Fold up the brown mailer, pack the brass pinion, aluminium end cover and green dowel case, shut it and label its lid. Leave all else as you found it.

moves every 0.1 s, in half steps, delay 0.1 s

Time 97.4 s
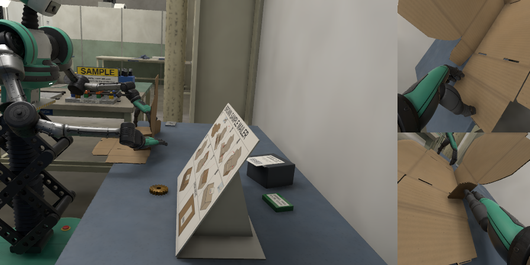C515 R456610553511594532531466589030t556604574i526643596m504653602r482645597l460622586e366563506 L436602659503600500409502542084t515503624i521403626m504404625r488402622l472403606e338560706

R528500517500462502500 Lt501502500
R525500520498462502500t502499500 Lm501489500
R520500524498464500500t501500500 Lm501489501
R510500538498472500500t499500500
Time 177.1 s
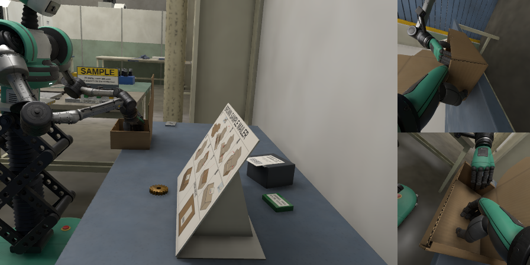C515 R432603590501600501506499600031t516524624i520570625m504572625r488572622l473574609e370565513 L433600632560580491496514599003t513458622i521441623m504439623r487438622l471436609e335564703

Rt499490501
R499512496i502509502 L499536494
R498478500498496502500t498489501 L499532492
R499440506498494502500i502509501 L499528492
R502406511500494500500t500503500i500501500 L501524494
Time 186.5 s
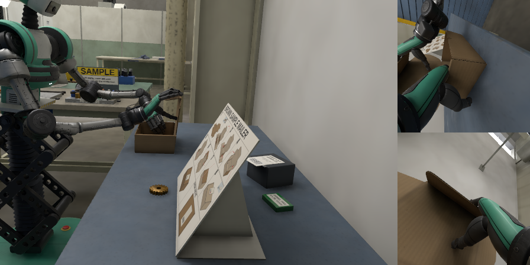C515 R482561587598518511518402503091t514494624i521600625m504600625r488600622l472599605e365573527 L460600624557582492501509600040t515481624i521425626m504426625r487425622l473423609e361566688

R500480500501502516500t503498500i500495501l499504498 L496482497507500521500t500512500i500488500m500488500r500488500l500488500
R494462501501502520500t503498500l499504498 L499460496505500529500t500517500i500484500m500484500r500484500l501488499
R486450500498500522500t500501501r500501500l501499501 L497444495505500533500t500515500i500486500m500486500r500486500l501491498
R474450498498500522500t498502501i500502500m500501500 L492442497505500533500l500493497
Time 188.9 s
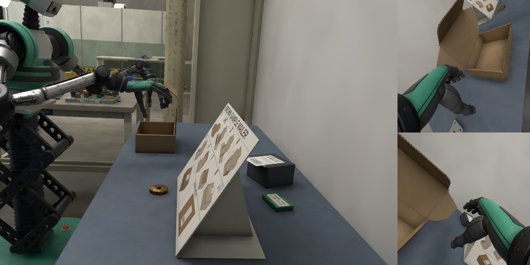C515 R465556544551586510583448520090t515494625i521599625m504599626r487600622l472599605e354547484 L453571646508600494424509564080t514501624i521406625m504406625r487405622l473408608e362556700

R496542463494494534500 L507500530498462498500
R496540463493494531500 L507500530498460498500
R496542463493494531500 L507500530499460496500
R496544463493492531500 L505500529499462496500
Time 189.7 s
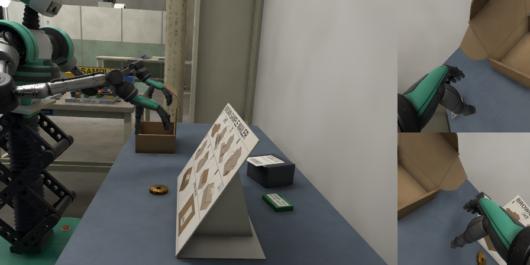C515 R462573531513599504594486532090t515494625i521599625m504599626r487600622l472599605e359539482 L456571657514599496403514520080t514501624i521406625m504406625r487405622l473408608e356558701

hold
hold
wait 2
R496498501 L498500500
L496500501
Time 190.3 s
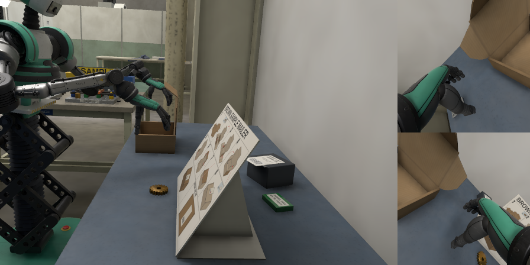C515 R462572530513599504594486531090t515494625i521599625m504599626r487600622l472599605e359539482 L456571657513599497403514520080t514501624i521406625m504406625r487405622l473408608e356558701

hold
hold
hold
L513512529501496504500t501498500i500501500m500501500r500501500l499497499
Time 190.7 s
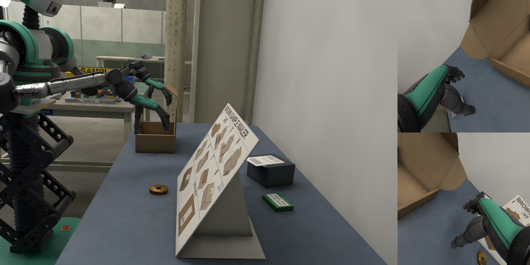C515 R462572531513599504594486531090t515494625i521599625m504599626r487600622l472599605e358539482 L455571657513599497403514520080t514501624i521406625m504406625r487405622l473408608e356558701

L525526559501492506500
L534534579502490511500t500499500
L532536578502490511500
L532534578502490511500
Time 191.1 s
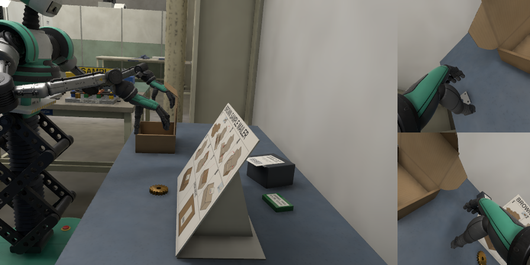C515 R462572531513599504594486531090t515494625i521599625m504599626r487600622l472599605e358539482 L460576669508600498402508515078t515499624i521407625m504406625r487406622l472405607e357557702

L532534576501490508500
L532534576503490509500
L531532572503490509500
L518520548
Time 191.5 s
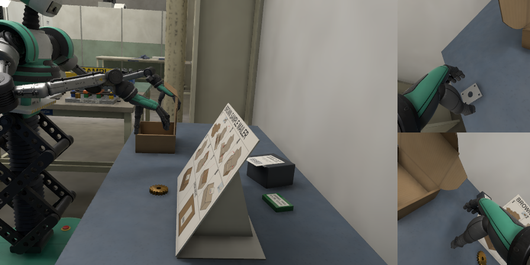C515 R462572531513599504594486531090t515494625i521599625m504599626r487600622l472599605e358539482 L466583684501600499400501509078t515500624i521407625m504406625r487406622l472405607e360555702

hold
L500500500
hold
hold
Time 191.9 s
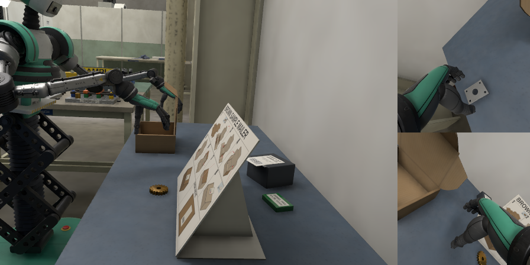C515 R462572531513599504594486531090t515494625i521599625m504599626r487600622l472599605e358539482 L468585688500600500400500507078t515500624i521407625m504406625r487406622l472405607e362554702

hold
L505532497500500498500
L507562493499500496500
L507574493499500496500
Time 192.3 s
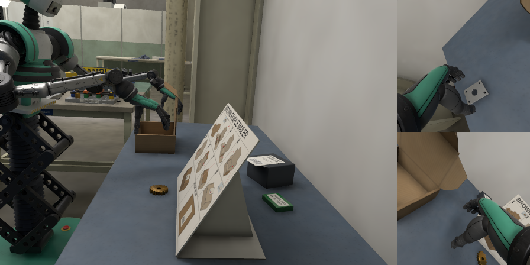C515 R462572531513599504594486531090t515494625i521599625m504599626r487600622l472599605e358539482 L469588688501600500400501507078t515500624i521407625m504407625r487406622l472405607e362554701

L505560495501500496500
L502550498501500496500
L500542500
L498526500
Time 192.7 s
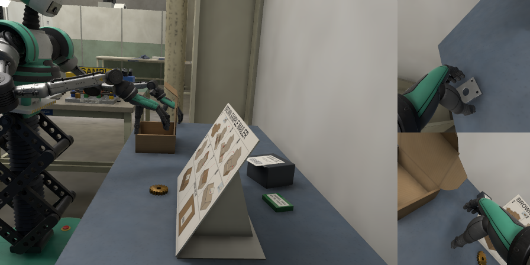C515 R462572531513599504594486531090t515494625i521599625m504599626r487600622l472599605e358539482 L470600687503600500400503507078t515500624i521407625m504407625r487406622l472405607e360558698

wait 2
Lt501500500
hold
R500498500 Lt501493500i500506500m500506500r500505500l500505502
Lt501488500i500512500m500511500r500511500l500510502
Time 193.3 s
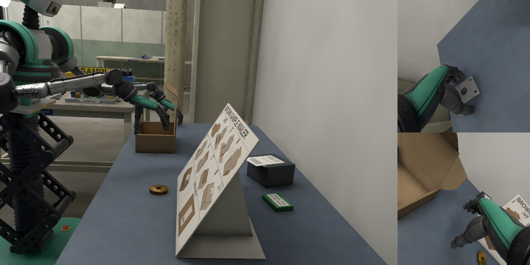C515 R462572530513599504594486531090t515494625i521599625m504599626r487600622l472599605e358539482 L470602687503600500400503507078t514500624i521407625m504407625r487406622l472405607e360559698

Lt501486500i500513500m500512500r500512500l500511502
Lt501486500i500513500m500512500r500512500l500511500
Lt501486500i500512500m500512500r500512500l500511500
Lt501487500i500498500m500512500r500512500l500512500
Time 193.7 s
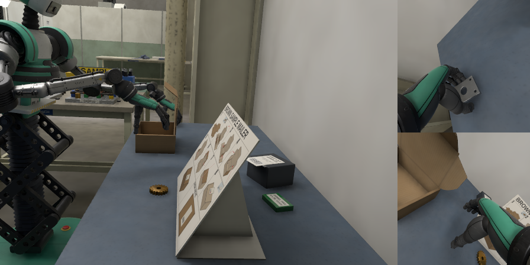C515 R461572530513599504594486531090t515494625i521599625m504599626r487600622l472599605e358539481 L470602687503600500400503507055t514492624i521422625m504421625r487421622l472419609e360559698

Lt501497501m500505500r500505500l500505500
Lt501491500i500504499m500500499r500501500l500503500
Lt501483499i499512499m501501499r500502499
Lt501476497i499515498m501503498
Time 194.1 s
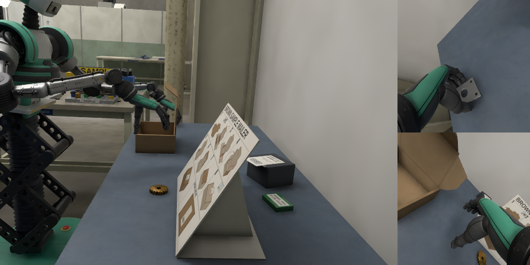C515 R461572530513599504594486531090t515494625i521599625m504599626r487600622l472599605e358539481 L470602687503600500400503507052t515491624i521424625m503425625r487425622l472427609e360559698

L500500500i499509499
L502486500t501476497i500510498m500506499l500502500
L502464500i500511498
L502438500i500512498m500507499r501503499
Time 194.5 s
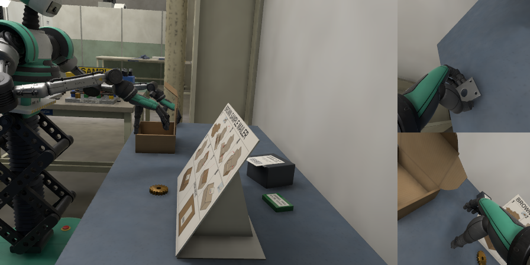C515 R462572530513599504594486531090t515494625i521599625m504599626r487600622l472599605e358539481 L470601687503600500400503507049t515489624i521425625m504425625r487425622l472428609e360559698

L500420500
L500412500
L502428500
L502462500
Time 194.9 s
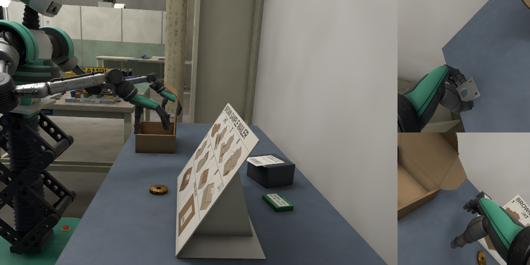C515 R462572530513599504594486531090t515494625i521599625m504599626r487600622l472599605e358539481 L470585687504600500400504507049t515489624i521425625m504425626r488425621l472430609e362555701

L500488500
hold
hold
hold
L484492461500498500500
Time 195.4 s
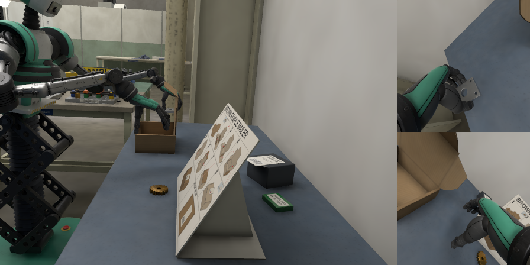C515 R462572530513599504594486531090t515494625i521599625m504599626r487600622l472599605e358539481 L470582687504600500400504507049t515489624i521425625m504425626r488425621l472430609e362554701

L470486422500496500500
L461482396500496500500
L461480396500496500500
L461480396500496500500
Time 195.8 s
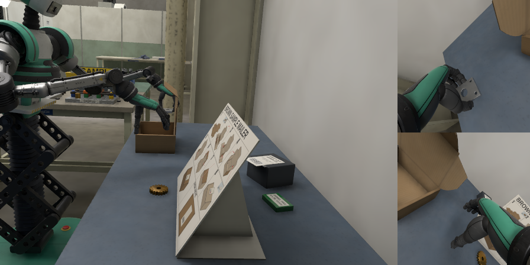C515 R462572531513599504594486531090t515494625i521599625m504599626r487600622l472599605e358539481 L465581675504600500400504505049t515489624i521425625m504425626r488425621l472430609e361557700

L462480398500496500500
L462482398500496502500
L463482396500496502500
L469484395500496500500t500477497r500501500
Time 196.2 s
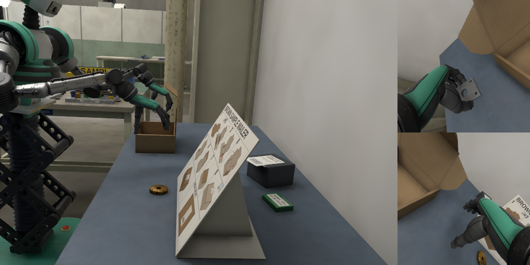C515 R462572531513599504594486531090t515494625i521599625m504599626r487600622l472599605e358539481 L458577655504600500400504502049t515489624i521425625m504425626r488425621l472430609e362561694

L475486394500496500500
L489490393
R500500500 L500494391500498500500
L506496390500498500500
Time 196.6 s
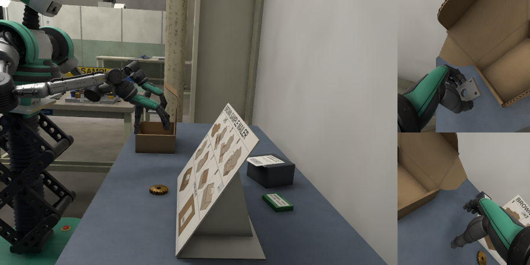C515 R462572530513599504594486531090t515494625i521599625m504599626r487600622l472599605e358539481 L453575634504600500400504499049t515489624i521425625m504425626r488425621l472430609e368564684

L506496390
L506496390498498500500e540488428
L505496397e544474444
L503496434e531476471
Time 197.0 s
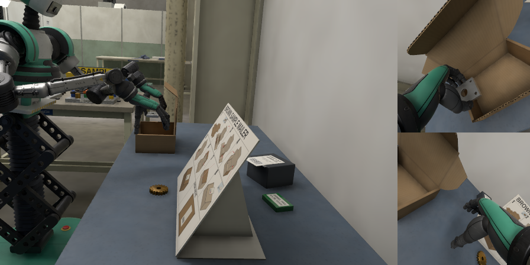C515 R462572530513599504594486531090t515494625i521599625m504599626r487600622l472599605e358539481 L454574609503600500400503497049t515489624i521425625m504425626r488425621l472430609e378562666

L500496474e514486490
L498498498500500500500
L500498502
hold
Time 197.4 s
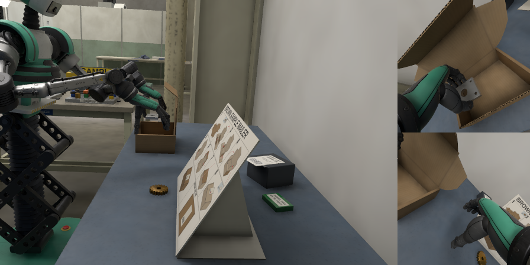C515 R462572531513599504594486531090t515494625i521599625m504599626r487600622l472599605e358539482 L455574603503600500400503497049t514489624i521425625m504425626r488425621l472430609e380560665

L504518501
L510552500
L512582502
L506592501
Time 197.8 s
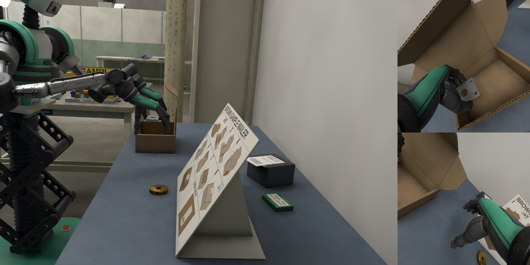C515 R462572530513599504594486531090t515494625i521599625m504599626r487600622l472599605e358539482 L456578603503600500400503497049t514489624i521425625m504425626r488425621l472430609e379561665

L500586500
L498572500
L498556502
L498542502
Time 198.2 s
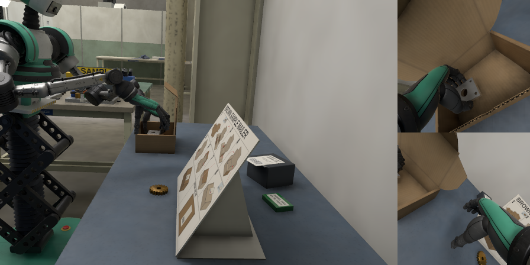C515 R462572530513599504594486531090t515494625i521599625m504599626r487600622l472599605e358539482 L457597603503600500400503497049t514489624i521425625m504425626r488425621l472430609e374566665

L498528500t500489499i500506499m500504499r500501500
Lt500499500i500501500m500501500r500501500
L500502500t500501500i500499500m500499500r500499500l500499500
Lt500501500i500498500m500498500r500498500l500498500
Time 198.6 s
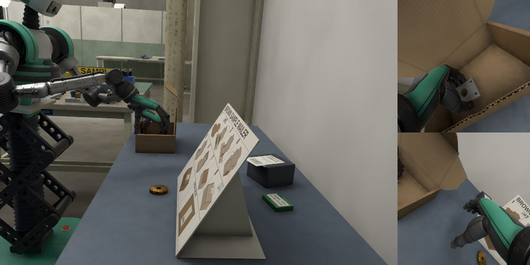C515 R462572530513599504594486531090t515494625i521599625m504599626r487600622l472599605e358539482 L457601603503600500400503497052t514491624i521424626m504424626r488424621l472429609e373567665

Lt500502500i500498500m500497500r500497500l500497500
Lt500503500i500497500m500497500r500497500l500496500
Lt501507500i500491500m500491500r500491500l500489500
Li500492500m500493500l500485500
hold
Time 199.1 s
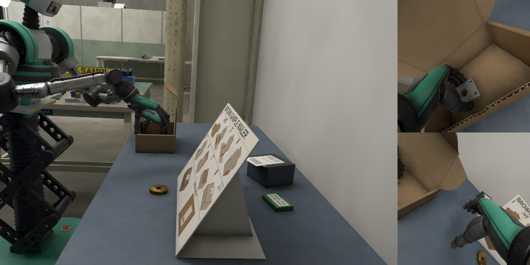C515 R462572530513599504594486531090t515494625i521599625m504599626r487600622l472599605e358539482 L457601603503600500400503497060t515493624i521418626m504417626r487418622l472421610e373567665

hold
hold
Lt500502500
Lt500501500
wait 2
L500474500t501500500e509492506
L500446500e515486507
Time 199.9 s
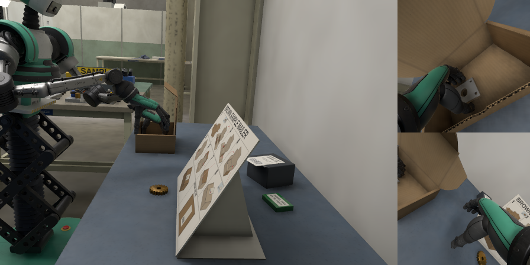C515 R462572530513599504594486531090t515494625i521599625m504599626r487600622l472599605e358539482 L457601603503600500400503497066t515496624i521415626m504415626r487414621l472412609e373567665

L498414500t500498500e522480504
L494404501t500496500e522480500
L493394503e527476498
L492402511e529470511
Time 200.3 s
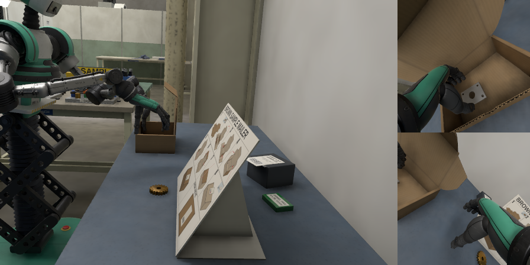C515 R462572530513599504594486531090t515494625i521599625m504599626r487600622l472599605e358539481 L456585603504600500400504497064t515494624i521414626m504415626r487414621l472412609e378562665

L492434545500506498500e509478546
L490470584501510496500e481494580
L488494608499512494500e458504596
L487496611499514494500
